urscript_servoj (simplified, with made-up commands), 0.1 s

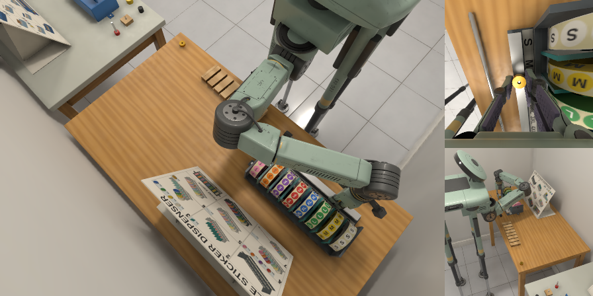R joints -4 108 -85 111 -71 88 33, 433 398 51, -1 0 -100, 99 -12 -1, 23. Torso joints 584. Base. Camera 768 251 904, -22 -26 -94, -70 72 -3
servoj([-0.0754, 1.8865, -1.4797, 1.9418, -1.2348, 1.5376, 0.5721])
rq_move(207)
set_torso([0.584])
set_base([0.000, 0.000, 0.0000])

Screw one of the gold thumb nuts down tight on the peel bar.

servoj([-0.0779, 1.8915, -1.4847, 1.9352, -1.2328, 1.5416, 1.0380])
rq_move(255)
set_base([0.000, 0.000, -0.0002])
